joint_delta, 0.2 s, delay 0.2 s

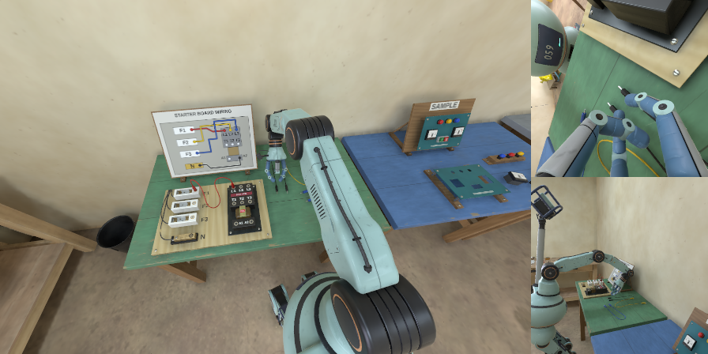R joints 6 62 56 7 95 6, 479 -29 55, -64 17 -75, 73 -19 -66, 26, tips 0 28 103, 15 9 146, -15 8 146. Torso joints 277. Base. Head -20 53. Camera 42 185 718, 56 -20 -80, -34 -94 0

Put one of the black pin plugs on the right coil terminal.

R502563389501553503499t500500499i500500500m500500500 B500500500
